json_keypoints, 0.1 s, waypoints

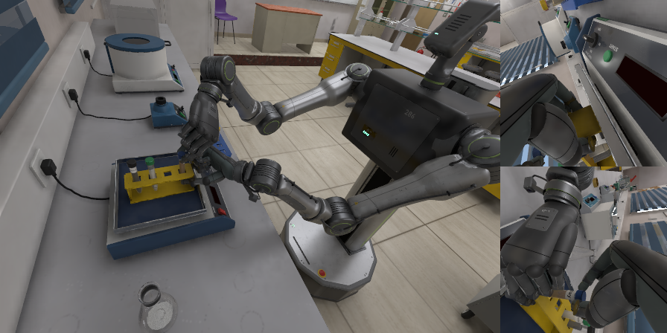R 851 -49 223, 66 3 -75, -9 100 -4, 7, tips 19 38 148, 19 72 149, 8 53 74, -12 51 67, -26 50 60. L 852 -55 132, 96 -7 -28, 8 100 0, 11, tips 19 -36 145, 20 -76 147, 7 -54 74, -12 -51 66, -26 -50 60. Camera 913 439 623, -36 -66 -66, -92 37 14
{"right": {"points": [770.9, -53.2, 312.2, 851.9, -62.7, 223.1, 849.5, -36.2, 222.1], "thumb": [18.7, 37.9, 147.6], "index": [18.6, 71.6, 149.0], "middle": [8.0, 53.3, 74.1], "ring": [-11.8, 50.9, 66.6], "little": [-26.1, 49.7, 60.4]}, "left": {"points": [736.9, -45.6, 165.2, 853.1, -39.1, 132.1, 850.7, -70.0, 132.1], "thumb": [19.1, -36.2, 145.4], "index": [19.6, -76.0, 147.2], "middle": [7.4, -54.0, 74.2], "ring": [-11.9, -51.4, 66.3], "little": [-26.2, -49.8, 60.3]}}

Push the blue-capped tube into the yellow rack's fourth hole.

{"right": {"points": [770.7, -55.9, 299.0, 851.7, -61.0, 210.1, 849.9, -41.1, 209.6], "thumb": [19.1, 47.9, 144.9], "index": [20.1, 61.5, 146.0], "middle": [7.9, 53.4, 74.6], "ring": [-11.9, 51.2, 66.5], "little": [-25.4, 49.3, 60.6]}, "left": {"points": [736.6, -46.4, 165.0, 852.4, -44.7, 132.0, 851.0, -64.7, 131.9], "thumb": [20.9, -57.1, 138.9], "index": [21.8, -53.6, 139.8], "middle": [7.4, -53.5, 74.9], "ring": [-12.1, -51.7, 65.9], "little": [-25.3, -49.0, 60.9]}}
